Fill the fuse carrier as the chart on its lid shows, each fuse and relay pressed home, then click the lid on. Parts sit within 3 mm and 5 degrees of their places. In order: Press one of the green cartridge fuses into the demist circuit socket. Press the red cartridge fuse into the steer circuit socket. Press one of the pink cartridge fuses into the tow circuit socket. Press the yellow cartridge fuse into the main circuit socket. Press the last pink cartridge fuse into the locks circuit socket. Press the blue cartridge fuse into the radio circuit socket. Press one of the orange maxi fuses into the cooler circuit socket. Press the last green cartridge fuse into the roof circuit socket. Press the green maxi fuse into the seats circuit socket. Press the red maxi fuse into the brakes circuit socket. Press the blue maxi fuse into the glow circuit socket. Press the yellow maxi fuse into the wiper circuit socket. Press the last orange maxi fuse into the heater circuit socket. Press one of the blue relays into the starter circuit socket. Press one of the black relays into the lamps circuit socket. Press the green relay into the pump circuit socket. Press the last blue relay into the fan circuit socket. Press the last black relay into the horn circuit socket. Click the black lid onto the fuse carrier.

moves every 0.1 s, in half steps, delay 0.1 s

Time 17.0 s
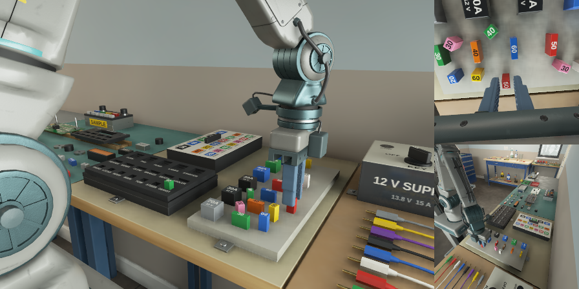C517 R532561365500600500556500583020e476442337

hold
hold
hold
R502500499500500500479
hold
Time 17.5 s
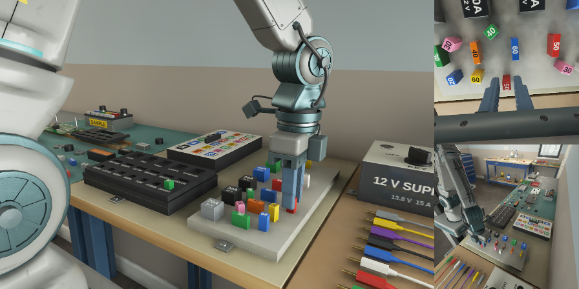C517 R532561365500600500556500583020e476442337

hold
hold
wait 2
R486472504
R468444509
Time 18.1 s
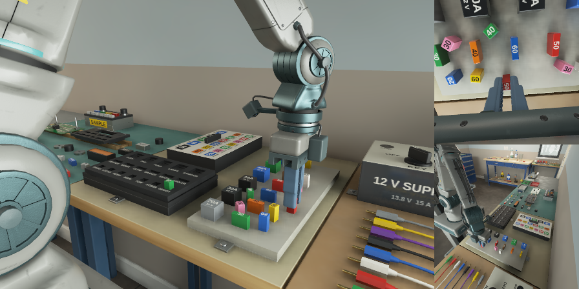C517 R532560365500600500556500583010e475441336

R440430517
R420436522
R405446528
R398456528
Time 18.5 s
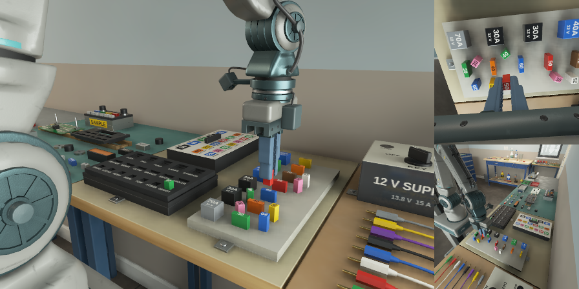C517 R517547369501600500556499583010e463436325

R395468530
R393478531
R390486530
R390496530
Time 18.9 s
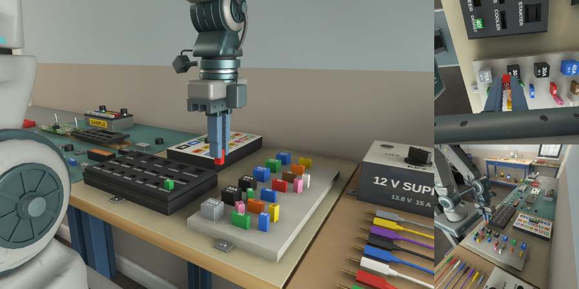C517 R496542376500600500556500583010e455434315

R393510531
R399526530
R415544525
R437556519
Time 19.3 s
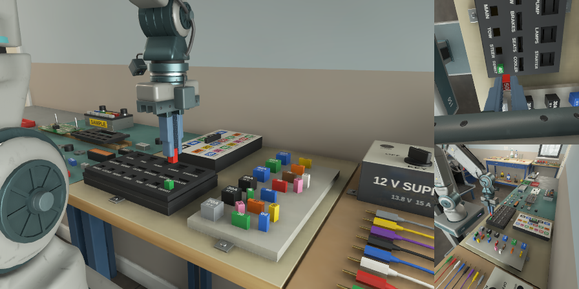C517 R476547381500600500556500583010e453434316

R464552510
R484540505503500501500
R496522500
hold
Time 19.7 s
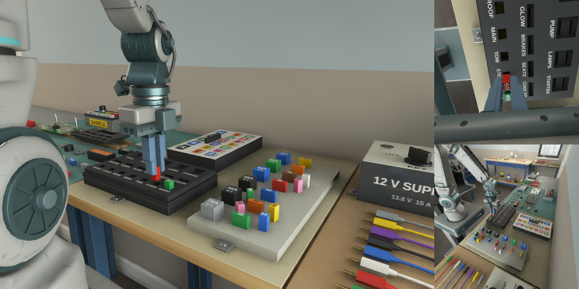C517 R471555383500600501556499583010e454435323

R502502499
hold
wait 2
R500502500
R500504500
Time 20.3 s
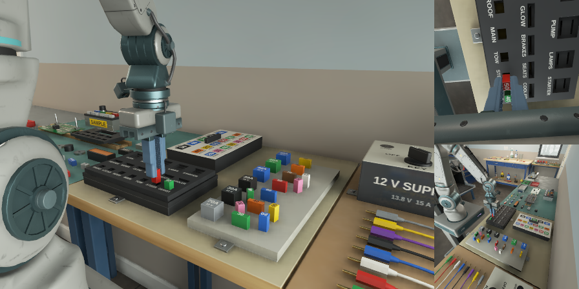C517 R471555383500600501556499583010e454435323

R500508500
R500510500
R500510500
R500508500
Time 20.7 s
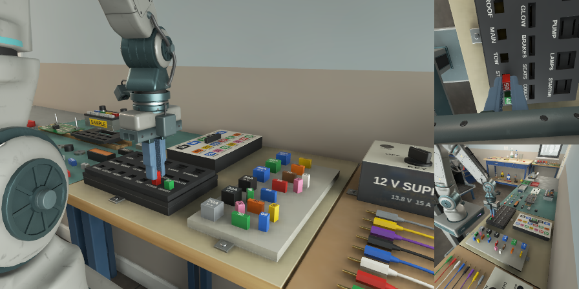C517 R471557383500600501556499583010e454435324

hold
hold
hold
R500508500
R500516500
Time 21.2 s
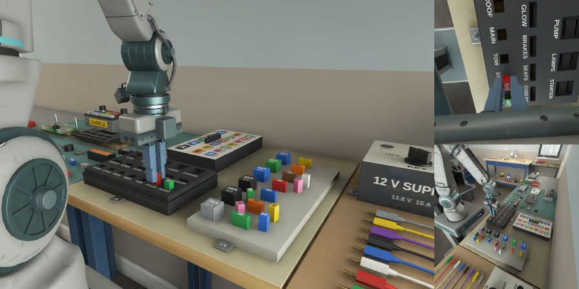C517 R471558383500600501556499583010e454435325

R500520500
R500520500
R500522500
R500524500
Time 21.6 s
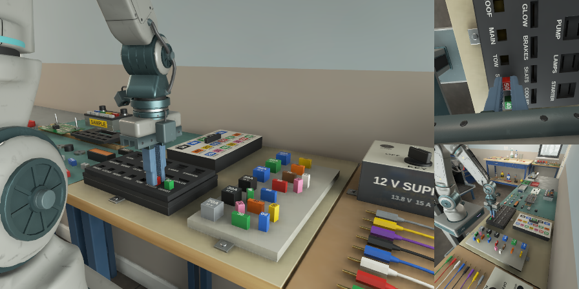C517 R471559383500600501556499583010e454435327

hold
hold
R500514500
R500506500
R500500500
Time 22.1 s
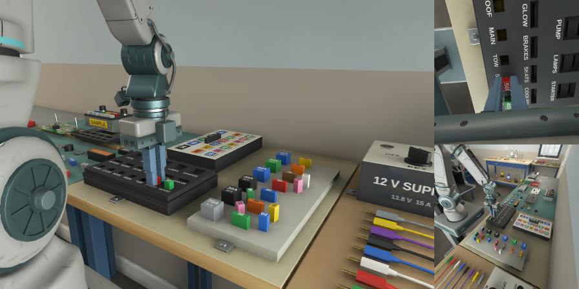C517 R471559383500600501556499583010e454435326

R500498500
hold
hold
R500498500500500500510
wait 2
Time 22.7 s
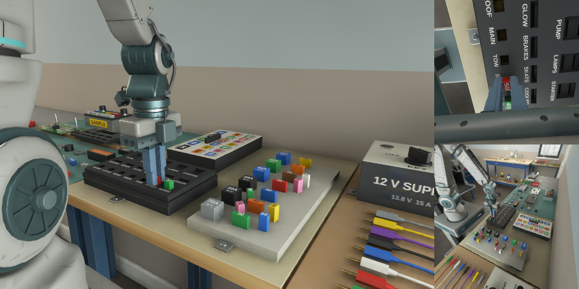C517 R471559383500600501556499583020e454435326

hold
hold
hold
R500468500
R507438500500498500500
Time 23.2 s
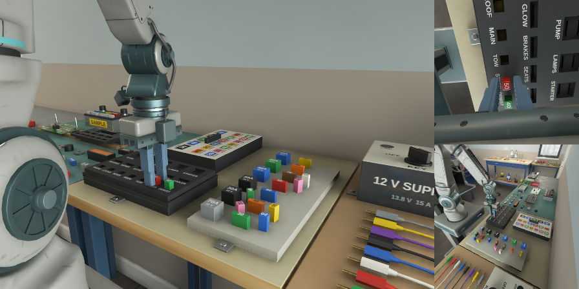C517 R471557383500600500556500583020e454435325

R543432502502484499500
R585454503500468500500
R612478506498452501500
R619490504498442501500
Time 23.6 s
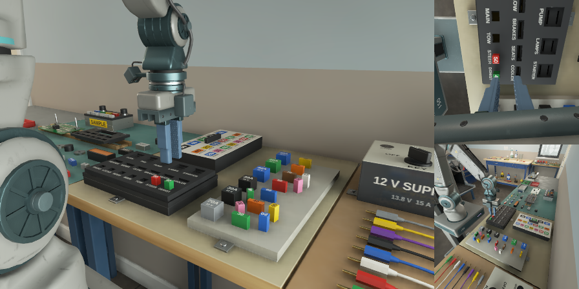C517 R484547383500600501539499592020e455434320

R619500501500436500500
R620504503499434498500
R619510504499434498500
R619512504499434498500
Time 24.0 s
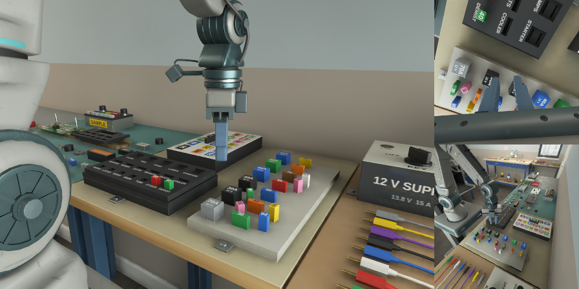C517 R508547384500600500496500600020e463437329

R619516504500436500500
R616520503500436500500
R604526503499444498500
R588528504501454497500
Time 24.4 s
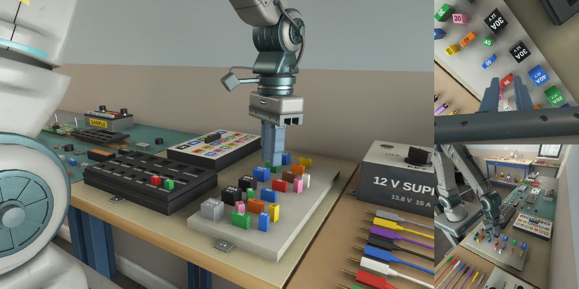C517 R531551384500600500455500589020e476442339

R558528503502472499500
R533524501
R514516501
hold
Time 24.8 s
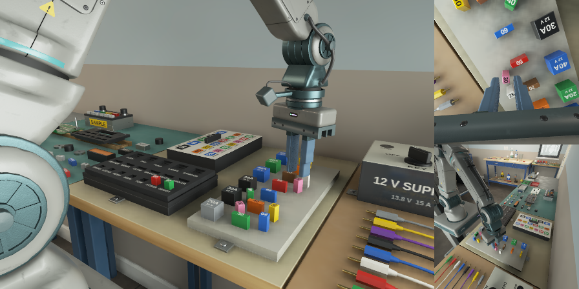C517 R540556385500600500444500583020e483446342

hold
hold
hold
R500514500499500498500
R500528500499498498500
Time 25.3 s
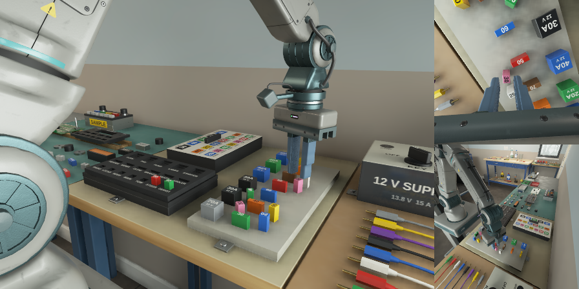C517 R540557385501600500444500583020e483446342

R500530500
R500520500
hold
hold
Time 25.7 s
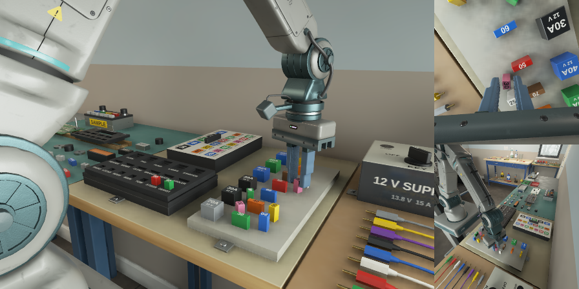C517 R540561385501600500444501583020e484448344

R500500500
hold
hold
R500500500500500500479
R500502500
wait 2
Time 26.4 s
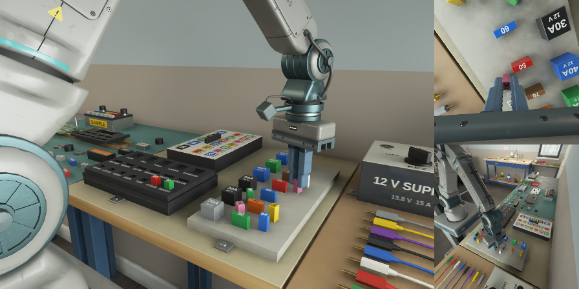C517 R540561385501600500444501583010e484448344

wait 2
R497470499
R489438502500502500500
R468416500502512499500
R443420501500524500500
R419434501500536500500
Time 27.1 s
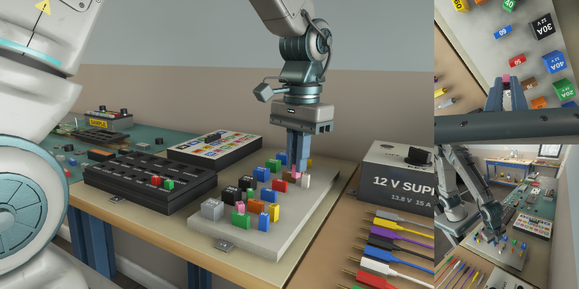C517 R536550385502600501448500585010e476442338

R406448502498542501500
R399464502499546503500
R397472503501546502500
R395482504501548502500
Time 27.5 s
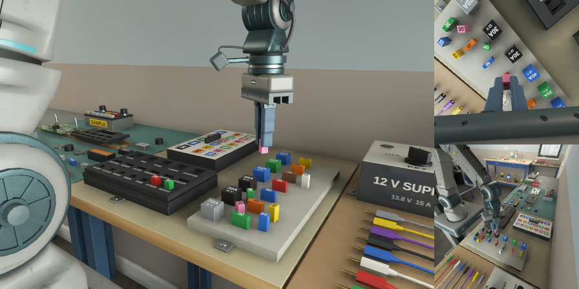C517 R517540385501600500475500597010e464437329

R393488503501548502500
R391496504501548502500
R391502504501546502500
R393510503501546502500
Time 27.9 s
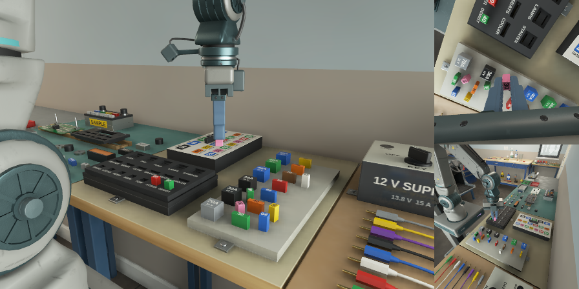C517 R496538386501600501508499600010e456434320

R395518504499548503500
R397530503499548503500
R404540503500546500500
R419554501500540500500
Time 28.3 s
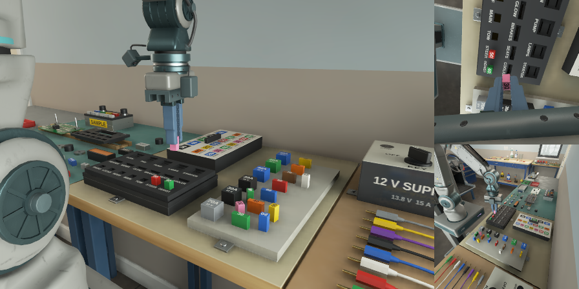C517 R475542387500600501539500592010e453434318

R440560501501534502500
R464554503501520502500
R485540502
R496522500
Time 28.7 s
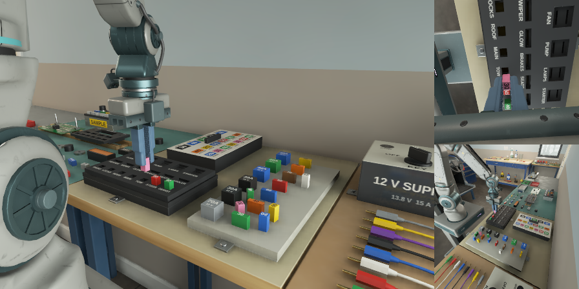C517 R464553388500600501556500583010e453435325

R500510500
hold
hold
hold
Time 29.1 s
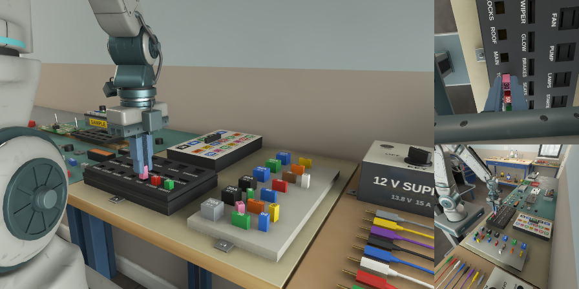C517 R464555388500600501556499583010e453435326

hold
R500502500
R499508498
R499510498
R500510500
R500506500
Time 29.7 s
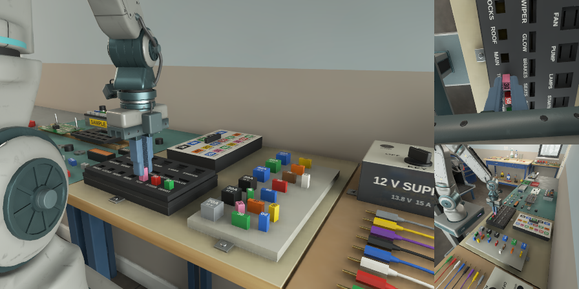C517 R464557387500600501556499583010e453435327

R500506500
hold
hold
hold
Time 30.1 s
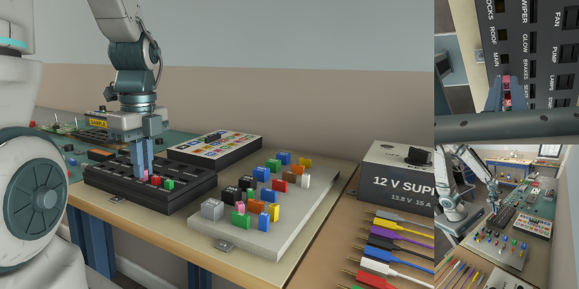C517 R464558387500600501556499583010e453435327

R500508500
R500516500
R500520500
R500518500
R500522500
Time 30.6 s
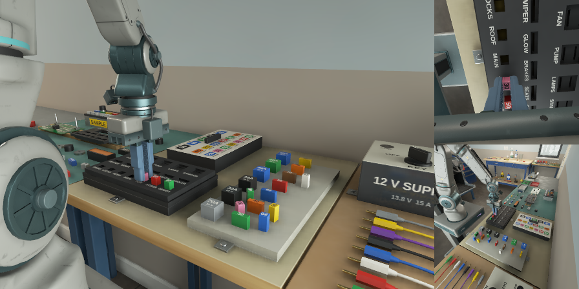C517 R464559387500600501556499583010e453436329

R500524500
hold
hold
R500514500
R500504500
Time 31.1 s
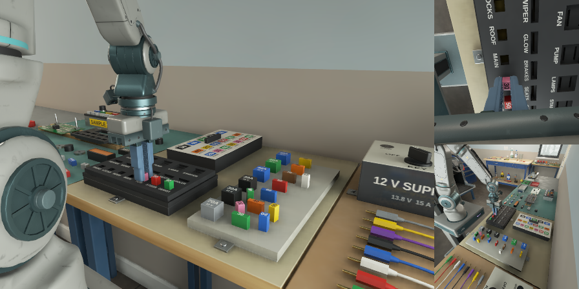C517 R464559387500600501556499583010e453436329

R500500500
R500496500
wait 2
R500496500500500500510
R500496500500500500507
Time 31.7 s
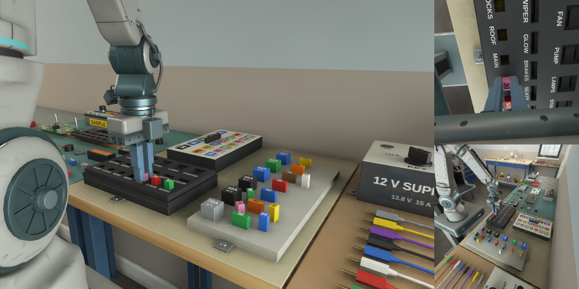C517 R464559387500600501556499583010e453436329

R500498500
hold
hold
hold
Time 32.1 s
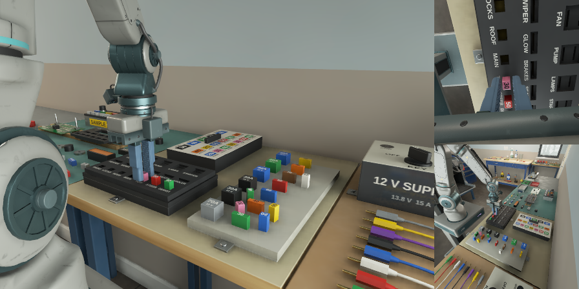C517 R464559388500600501556499583017e453436329

R503468498
R511436496
R536418483502502499500
R565430469500504500500
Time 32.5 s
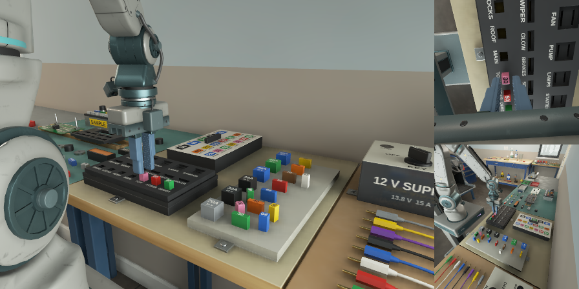C517 R465551387500600501556499583017e453434320

R588452457500506500500
R601474452498508501504
R607494449497508499500
R607506449499508498500
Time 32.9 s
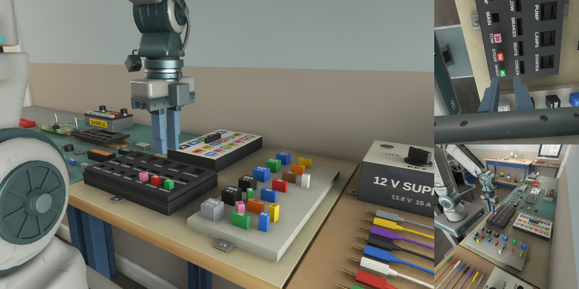C517 R483542378499600501559499580021e453433312

R607516449499508498500
R605522450499508498500
R604530452499508498500
R600534453499508498500
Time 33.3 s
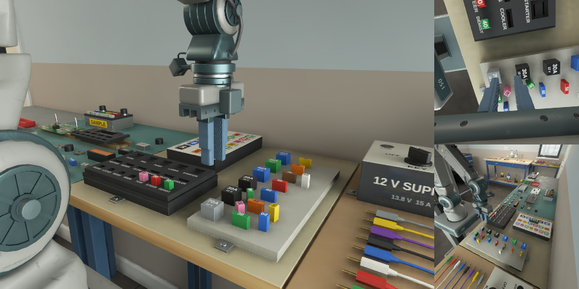C517 R504545368500600501564499577021e458434317

R590538456
R576540464500504500500
R551538477
R529530485
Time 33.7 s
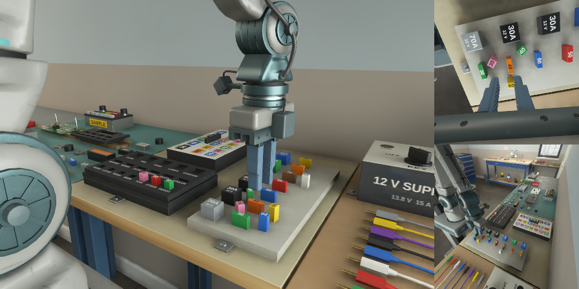C517 R521553360500600501566500575021e466436325

R510518494
hold
hold
hold
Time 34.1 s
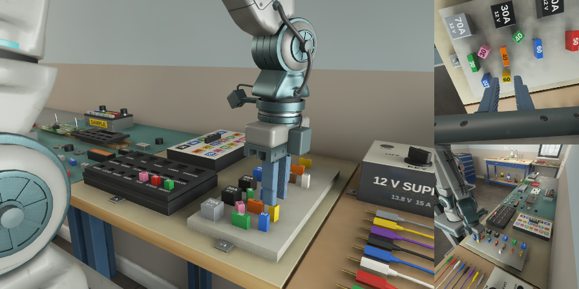C517 R523556358500600501567499575021e468437327

R500514500
R500526500
R500528500
R501518502
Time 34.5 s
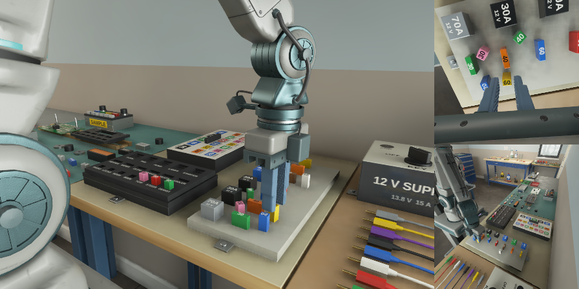C517 R523560358500600500566499575021e470438329

R500510500
R500504500
hold
hold
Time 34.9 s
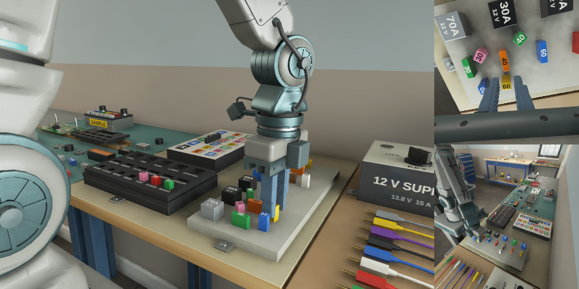C517 R523561358500600501567499575021e471438330

R500500500499500498478
hold
R500502500
hold
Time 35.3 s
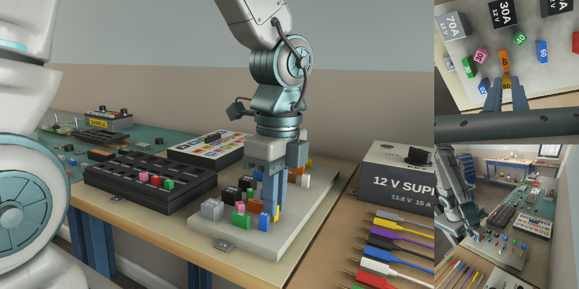C517 R523561358501600500566499575012e471438330

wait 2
R498484501
R497468502500498500500
R493458504500484500500
R489460504498466501500
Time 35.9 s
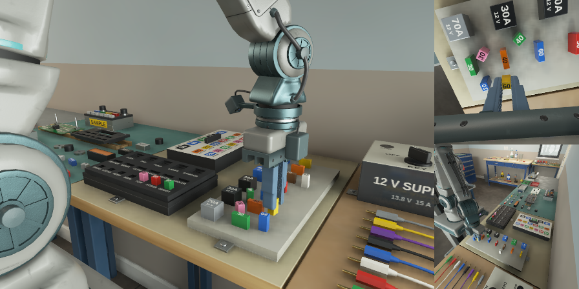C517 R523556359501600500564499577012e468437327

R483462507498448501500
R480466509500438500500
R475468513501432502500
R471472515500432500500
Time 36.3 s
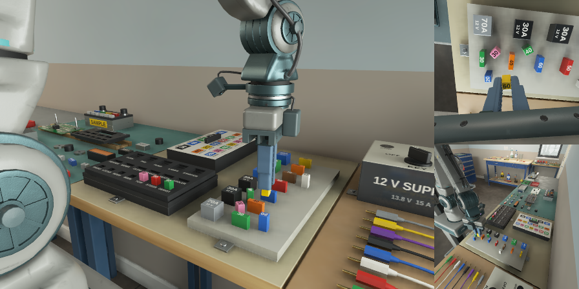C517 R519549361501600500528499596012e463435321

R470476516500432500500
R467478515500432500500
R468480517498432501500
R466480518498432501500
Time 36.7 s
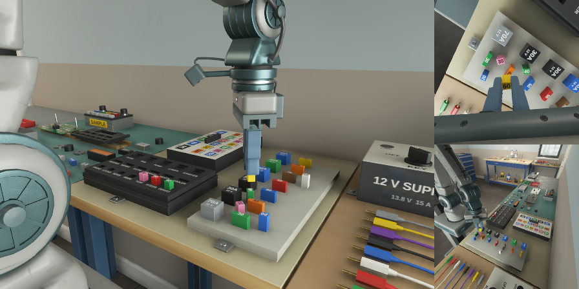C517 R513545364501600501481500598012e459434316

R465484519498432501500
R465486519500432500500
R464488517500432500500
R464488517500432500500
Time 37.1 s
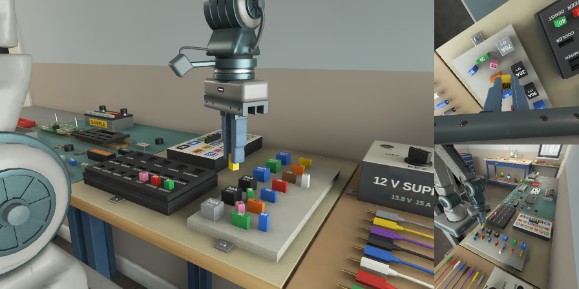C517 R505542367501600500438500579012e456434313

R463488520501432502500
R463490520501432502500
R463492520498432501500
R462494518498432501500
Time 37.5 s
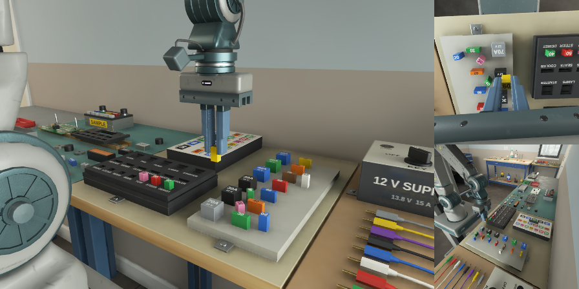C517 R498540371501600501409500541012e454433311

R462494518500432500500
R462494518500432500500
R462496518500432500500
R463498520500430500500
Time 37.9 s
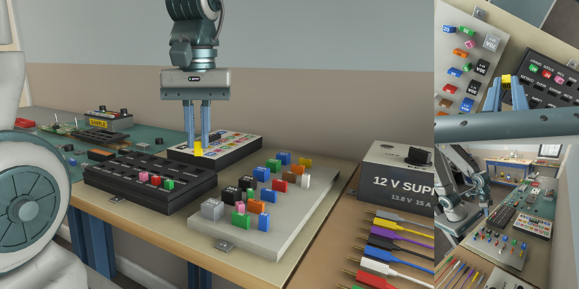C517 R490539375501600501400501495012e453433310

R463500520501430502500
R462500518501432502500
R462500518500432500500
R463502520500432500500
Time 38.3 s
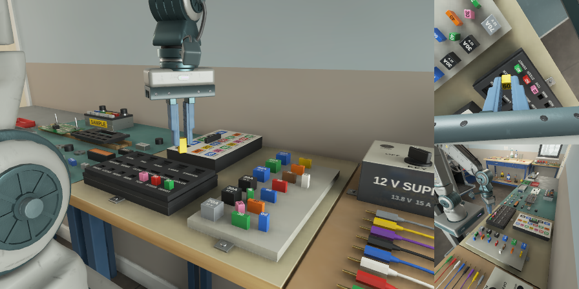C517 R482539379500600501414501449012e452433310

R463502520500432500500
R463504520501432502500
R462506518501432502500
R462508518500432500500
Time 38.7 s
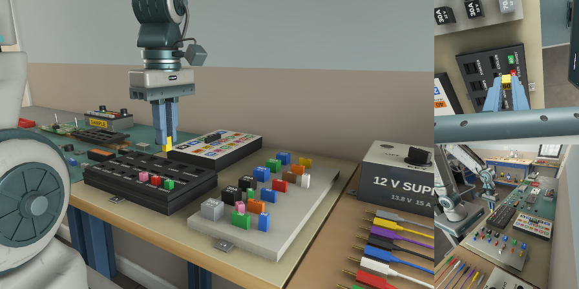C517 R475539383499600501447501415012e452433312

R463510520500432500500
R463510520500432500500
R464512517501432502500
R465514516500432500500
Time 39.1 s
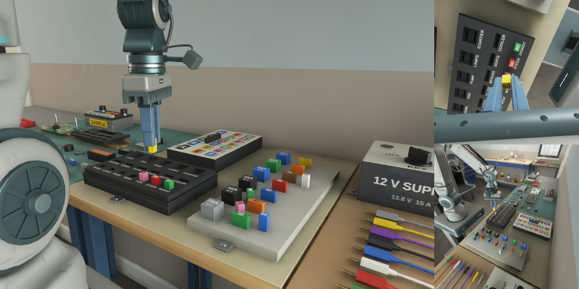C517 R467541387499600501492501400012e452434315

R466518518500432500500
R468520517500432500500
R470524516501432502500
R473526514501432502500
